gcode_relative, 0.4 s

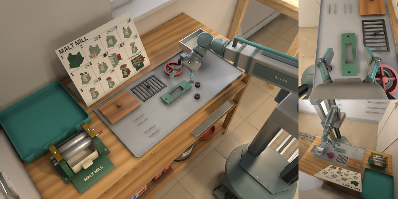R 304 -521 84, 71 0 -71, 1 -100 0, 84. Base. Camera 909 -20 970, -39 -46 -79, -76 65 -1

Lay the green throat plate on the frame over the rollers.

G91 G1 X-0.1 Y0.2 Z-17.6 A0.0 B0.0 C0.0 S69.7
